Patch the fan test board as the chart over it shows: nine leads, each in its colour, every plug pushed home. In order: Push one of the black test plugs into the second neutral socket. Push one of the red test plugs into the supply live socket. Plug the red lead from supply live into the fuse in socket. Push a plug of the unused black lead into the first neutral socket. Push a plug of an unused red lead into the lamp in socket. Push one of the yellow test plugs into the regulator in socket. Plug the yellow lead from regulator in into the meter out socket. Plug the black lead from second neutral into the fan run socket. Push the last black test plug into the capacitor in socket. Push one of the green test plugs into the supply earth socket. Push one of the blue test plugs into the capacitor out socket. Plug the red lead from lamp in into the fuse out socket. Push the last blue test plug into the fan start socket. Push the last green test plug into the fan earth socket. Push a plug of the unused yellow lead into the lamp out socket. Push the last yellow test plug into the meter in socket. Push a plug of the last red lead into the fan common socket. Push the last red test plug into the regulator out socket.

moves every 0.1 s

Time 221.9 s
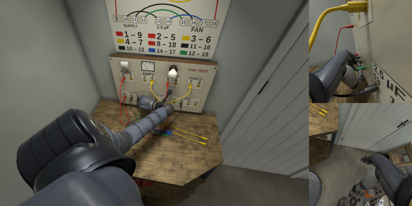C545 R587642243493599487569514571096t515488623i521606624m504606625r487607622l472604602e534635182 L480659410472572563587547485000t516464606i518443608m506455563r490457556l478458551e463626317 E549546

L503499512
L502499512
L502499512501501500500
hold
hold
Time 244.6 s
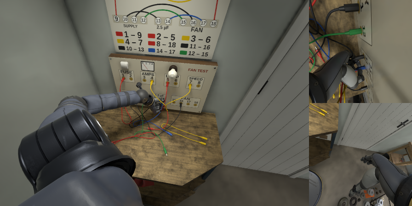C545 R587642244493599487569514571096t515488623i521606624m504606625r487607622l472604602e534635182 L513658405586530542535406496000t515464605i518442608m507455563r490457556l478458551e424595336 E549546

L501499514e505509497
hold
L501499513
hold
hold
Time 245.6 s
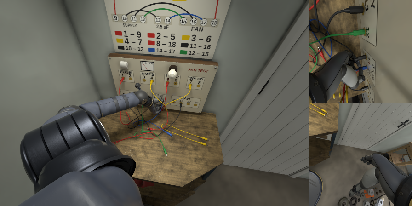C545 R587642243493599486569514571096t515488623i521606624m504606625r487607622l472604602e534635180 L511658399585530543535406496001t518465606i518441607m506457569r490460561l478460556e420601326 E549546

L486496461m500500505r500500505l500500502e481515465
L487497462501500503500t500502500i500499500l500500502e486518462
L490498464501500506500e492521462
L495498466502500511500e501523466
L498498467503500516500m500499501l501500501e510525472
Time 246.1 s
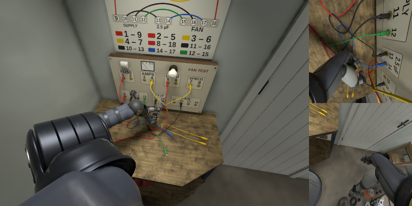C545 R587642243493599487569514571096t515488623i521606624m504606625r487607622l472604602e534635180 L505657380582537543543410494007t518469606i518437608m506457573r490460566l478460558e415611308 E549546

L502497470504500521500e520526480
L505497474505500525500t500499500l501501501e530526488
L508498479505500527500e538526494
L510501482505500527500e543525496
L513503487505500528500e548523498
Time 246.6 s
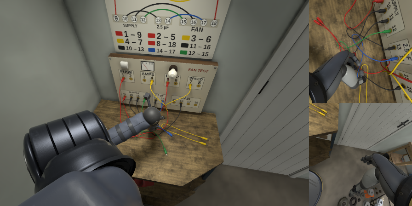C545 R587642243493599487569514571096t515488623i521606624m504606625r487607622l472604602e534635181 L506657367560565548577438487007t518468606i518437608m506456574r490460566l479461559e430624302 E549546

L515505491505500528500e551520499
L517507496505500528500e553516499
L518510499505500528500e552512498
L518510501505500527500e549509496
L516509501504501524500e544506494
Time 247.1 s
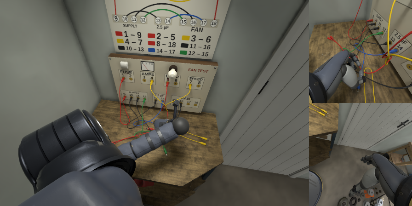C545 R587642243493599487569514571096t515488623i521606624m504606625r487607622l472604602e534635181 L512661365522581555597485483007t518468606i518437608m506456574r490460567l479461559e457632300 E549546

L510506500503500516500e529504494
L504502500502500507500e514502494
L500500500
hold
hold
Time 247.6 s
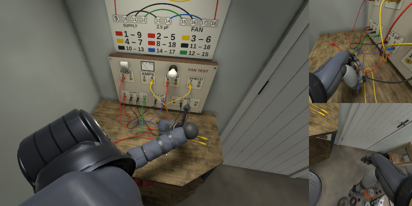C545 R587642243493599487569514571096t515488623i521606624m504606625r487607622l472604602e534635181 L515663366510582557599500483007t518468606i518437608m506456574r490460567l479461559e465633298 E549546

hold
L503509510
L505517519
L505519521499500500500
L505516519
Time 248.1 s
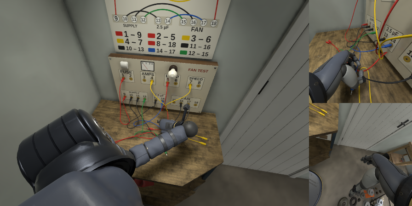C545 R587642243493599487569514571096t515488623i521606624m504606625r487607622l472604602e534635181 L516669372510582557599500483007t518468606i518437608m506456574r490460567l479461559e468632300 E549546

L504513514
L502509510
L501505506
L501502504
hold
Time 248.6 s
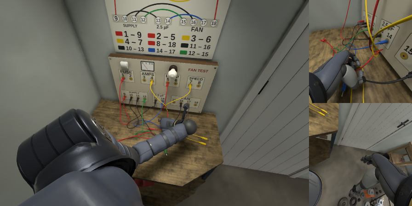C545 R587642243493599487569514571096t515488623i521606624m504606625r487607622l472604602e534635181 L518673377510582556598500483007t518468606i518437608m506456574r490460567l479461559e471631303 E549546

hold
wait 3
L499500499
hold
hold
hold
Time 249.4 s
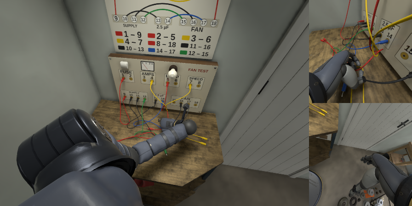C545 R587642243493599487569514571096t515488623i521606624m504606625r487607622l472604602e534635181 L517673377510582556598500483007t518468606i518437608m506456574r490460567l479461559e471631302 E549546

Lt500496500i501505500
L500501500
Li500505500
Lt500498500i500505500
Li500505500
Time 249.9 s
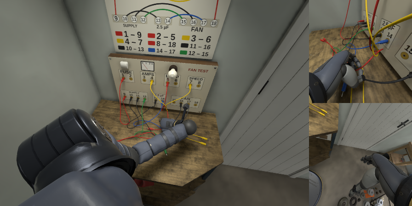C545 R587642243493599487569514571096t515488623i521606624m504606625r487607622l472604602e534635181 L517673377510582556598500483000t518464606i519444608m506456574r490460567l479461559e471631302 E549546

Lt500498500i501505500
Lt500498500i501505499
L501499500t500497500i501505499
L507494498499500498500t499496500i500505499
L513489496499500496500t499495499i500505498
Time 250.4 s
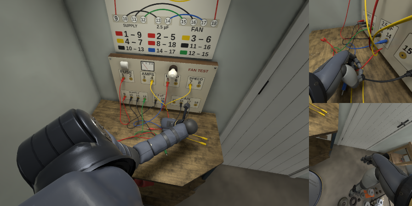C545 R587642243493599487569514571096t515488623i521606624m504606625r487607622l472604602e534635181 L519672376512582555598498483000t518463608i519447609m506456574r490460567l479461559e471631302 E549546

L517486495500500495500t500497498i501504498r500500499
L518486494500500495500t500494496i501507495m500500498r500500498l500500498
L519486493499500494500t500490494i502510493m500500497r500500497
L520486492499500493500i502510493m500500497r500500497l501500497e510499500
L522487490499500493500m500500497r500500497e510499499
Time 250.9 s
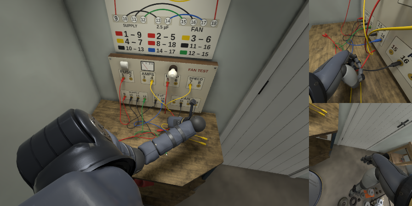C545 R587642243493599487569514571096t515488623i521606624m504606625r487607622l472604602e534635181 L530664372521581555598487483000t518462607i520448608m506456571r490460563l479461557e476631301 E549546

L522486488499500493500t500491495m500500497r500500497l501499497
L521485487499499492500m500500497r500500497
L519483486499499492500m500500497r500500497l500500498
L515482484499498493500m500500497r500500497l500500498
L512480482499498493500m500500497l500500498
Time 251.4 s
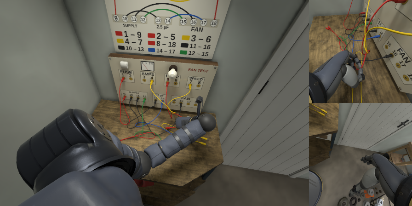C545 R587642243493599487569514571096t515488623i521606624m504606625r487607622l472604602e534635181 L540655364530579554595473485000t518462607i520448608m506456567r490461559l479460553e482631298 E549546

L509479481499497494500m500500497r500499498l500499498
L507479481499496494500m500500497r500499498
L506479482499496494500m500499498l500499499e506500494
L505481483499497495500m500499498r500499499l500499499
L503487489500498497500
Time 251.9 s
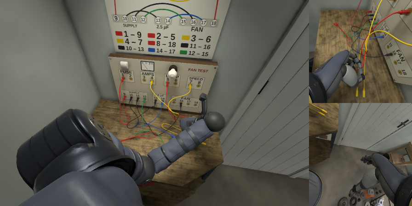C545 R587642243493599487569514571096t515488623i521606624m504606625r487607622l472604602e534635181 L543645355535576554593463491000t518462607i520448608m506455563r490459557l478459551e486631294 E549546

L502494494r499499499
L501498498r499499499e503500495
Lr499498499
hold
hold
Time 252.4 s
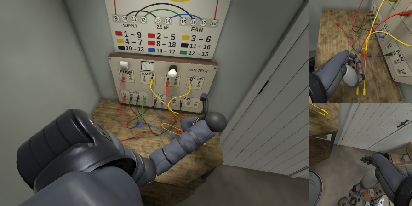C545 R587642243493599487569514571096t515488623i521606624m504606625r487607622l472604602e534635181 L544644354535576555592463492000t518462607i520448608m506455562r490457556l478458551e487631292 E549546

hold
hold
hold
hold
hold
